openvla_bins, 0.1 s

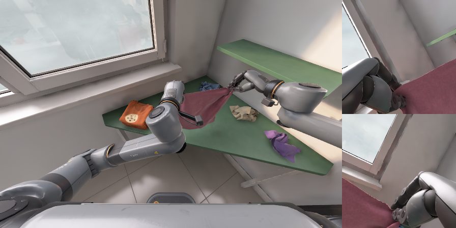R 272 -120 509, -37 15 92, -20 -98 8, 0, tips 16 41 123, 24 51 125, 6 51 126, -13 48 121. L 42 -77 475, 23 3 97, 0 100 -3, 0, tips 15 -39 124, 24 -49 124, 6 -51 125, -13 -47 120. Base. Head 0 50. Camera 1407, 0 -64 -77

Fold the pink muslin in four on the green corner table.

128 129 128 127 128 128 0 128 128 128 128 128 128 128 128 128 128 128 128 128 128 127 129 127 128 1 128 128 128 128 128 128 128 128 128 128 128 128 128 128 128 128 128
